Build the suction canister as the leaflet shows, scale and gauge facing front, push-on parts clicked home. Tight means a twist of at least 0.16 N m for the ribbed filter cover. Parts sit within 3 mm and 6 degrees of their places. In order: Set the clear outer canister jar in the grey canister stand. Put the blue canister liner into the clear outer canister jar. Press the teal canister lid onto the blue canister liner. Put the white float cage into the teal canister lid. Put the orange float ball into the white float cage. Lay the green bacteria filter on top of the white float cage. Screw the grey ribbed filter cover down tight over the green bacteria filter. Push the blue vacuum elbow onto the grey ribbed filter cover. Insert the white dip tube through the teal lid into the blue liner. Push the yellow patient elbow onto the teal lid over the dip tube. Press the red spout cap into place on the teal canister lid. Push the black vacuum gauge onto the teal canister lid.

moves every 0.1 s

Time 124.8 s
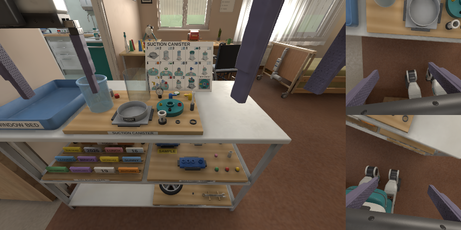C536 R540523296500600500598500520128e602480260 L435535319500600500598500520128e406483251 E488536

hold
R500498500 L500498500
R500493500e500493500 L500493500e500493500
R500486500e500485500 L500486500e500485500
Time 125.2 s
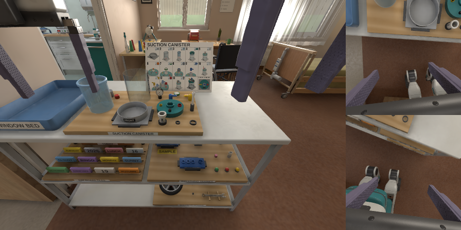C536 R540523296500600500598500520128e602481260 L435534319500600500598500520128e406484251 E488536

R500480500e500480500 L500480500e500480500
R500476500e499478500 L500476500e501479500
R500475500e498478500 L500475500e501479500
R500478500e499479500 L500478500e501480500
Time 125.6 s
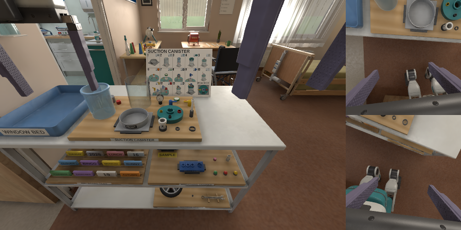C536 R540522296500600500598500520128e601480260 L435533319500600500598500520128e406484252 E488536

R500480500e500480500 L500480500e500480500
R500480500e500480500 L500480500e500480500
R500480500e500480500 L500480500e500480500
R500481500e500480500 L500481500e500480500
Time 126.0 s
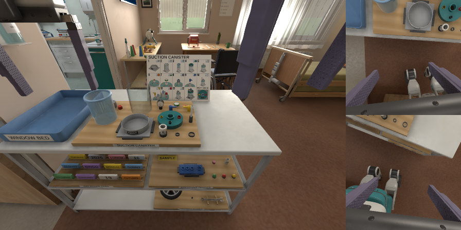C536 R540522296500600500598500520128e601480260 L435533319500600500598500520128e406483252 E488536

R500482500e501480500 L500481500e499480500
R500480500e500480500 L500480500e500480500
R500480500e500480500 L500481500e500480500
R500480500e500480500 L500480500e500480500
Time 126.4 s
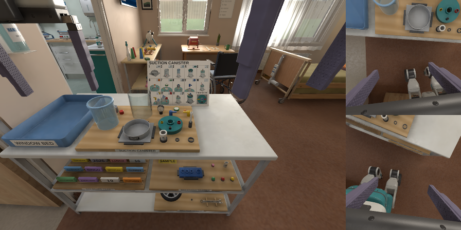C536 R540522296500600500598500520128e601480260 L435533319500600500598500520128e406484252 E488536

R500483500e501481500 L500482500e499480500
R500488500e503483501 L500488500e498482500
R500495500 L500495500
hold
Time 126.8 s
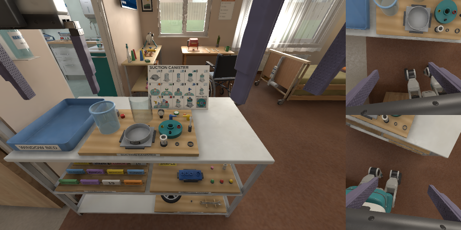C536 R540524296500600500598500520128e602480261 L435535319500600500598500520128e406483252 E488536

hold
hold
hold
R500499500
B502500506
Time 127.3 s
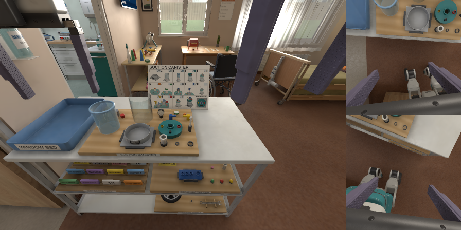C536 R540524296500600500598500520128e602480260 L435535319500600500598500520128e406483251 E488536

B506500518
B511500532
L498501501 B516501544
R499500501 L498501500 B519501554
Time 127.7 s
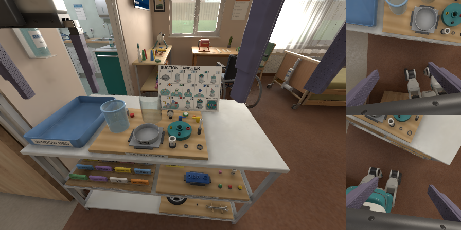C536 R540523296500600500598500520128e602480261 L435535319500600500598500520128e405483251 E488536

B522501563
R499500500 B524501570
B526502573
L499500500 B526502574
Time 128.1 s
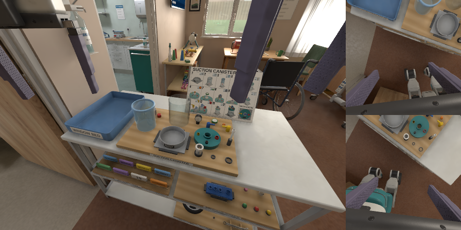C536 R540524296500600500598500520128e601480261 L435535319500600500598500520128e405483251 E488536

B525502573
B524502569
B522501562
B518501553
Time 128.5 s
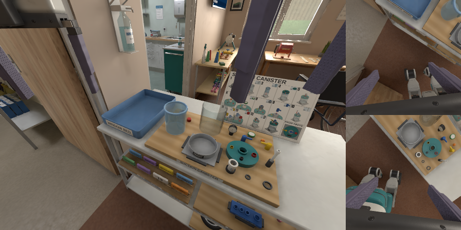C536 R540523296500600500598500520128e602480260 L435535318500600500598500520128e405483251 E488536

B514501542
L501499499 B510500530
B506500517
R502500500 L503500501 B505500502
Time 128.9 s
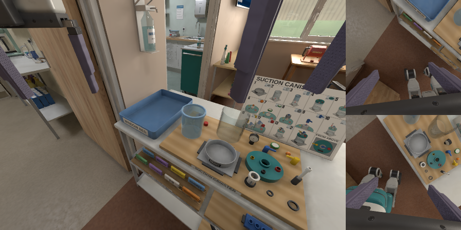C536 R540523296500600500598500520128e602480260 L435535319500600500598500520128e405483251 E488536

B513500487
R501500500 B528499474
L500501503 B543498462
B553498455
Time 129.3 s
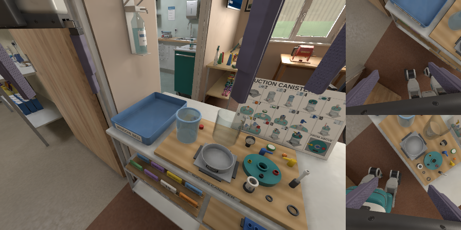C536 R540523296500600501598500520128e602480261 L435535319500600500598500520128e406483252 E488536

R501501502 B556498452
B553498454
B545498460
B532499471
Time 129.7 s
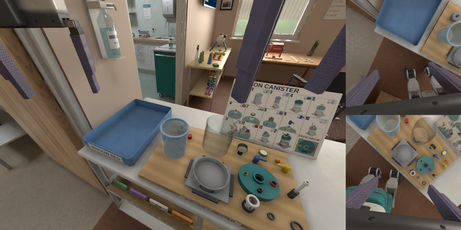C536 R540524296500600500598500520128e602480260 L435535319500600500598500520128e406483251 E488537

B516500485
R499499497 B504500493
B499500487
L500499499 B498500473
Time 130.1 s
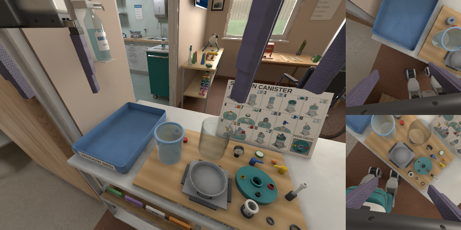C536 R540523296500600500598500520128e602480261 L435535319500600500598500520128e406483252 E488536

R502500501 B499500458
L501500501 B500500447
B501500438
L501500500 B501500431
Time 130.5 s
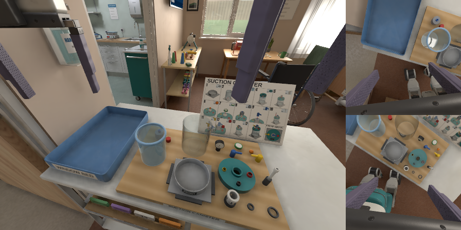C536 R540523296500600500598500520128e602480260 L435534319500600500598500520128e406483252 E488536

B501500427
L501500500 B500500427
B500500430
R500500499 B500500435
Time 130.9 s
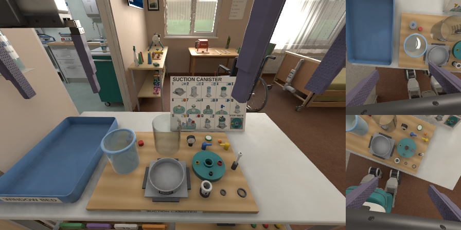C536 R540523296500600500598500520128e602480260 L436535319500600500598500520128e406483252 E488536

B500500442
B500500451
B500500463
R499500500 L499500500 B500500477
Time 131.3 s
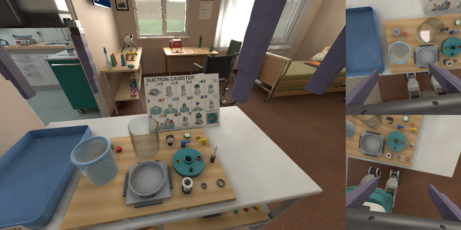C536 R540523296500600500598500520128e602480260 L436535319500600500598500520128e406483252 E488536

hold
R498500501 L498500499
hold
R500500500
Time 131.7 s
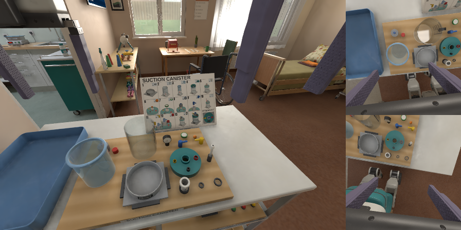C536 R540523296500600500598500520128e602480261 L435535319500600500598500520128e406483251 E488536

hold
hold
hold
E502501
E517510
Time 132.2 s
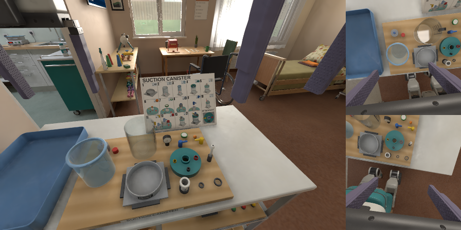C536 R540523296500600500598500520128e602480260 L435534319500600500598500520128e406483252 E488537

E539523
E556533
E554532
hold
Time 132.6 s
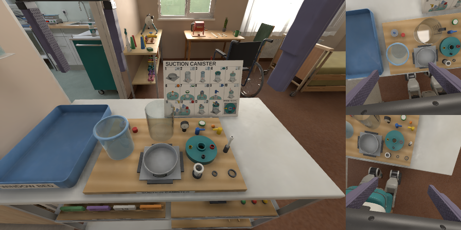C542 R552521288500600500600500501128e606477241 L454532330500600500600500501128e412480270 E499543

hold
hold
hold
hold
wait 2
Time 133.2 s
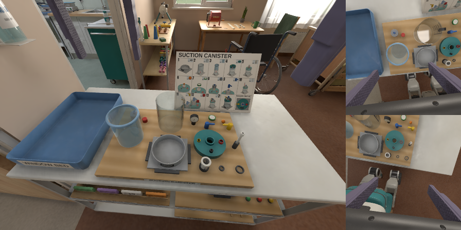C544 R556520285500600500600500495128e607477236 L460531333500600500600500495128e414480275 E503545

hold
R502500500500501500500
R505499500501502500500
R508498501501503501500
R512498501502505501500e505502490
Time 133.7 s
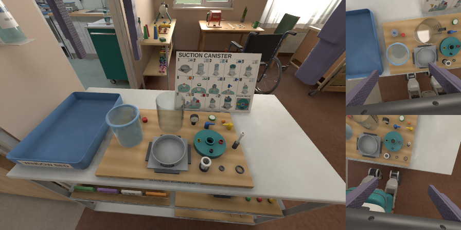C544 R558520285499600501600501492128e608477235 L460531333500600500600500495128e414480275 E503545

R516498500502506502500e506502485
R519497499502507502500e508505483
R523497499503509503500e510507482
R526498499503510503500e512509480
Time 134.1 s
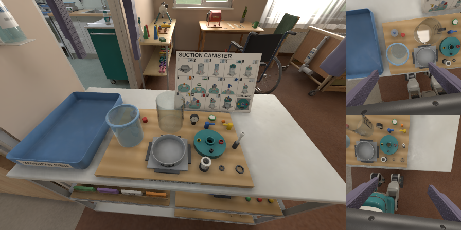C544 R566519285496600505598505481128e612479227 L460531333500600500600500495128e414480275 E503545

R528499498503510504500e513511479
R530500496503511505500e514514478
R531502495503511505500e515517477
R531505495503511506500e515520478
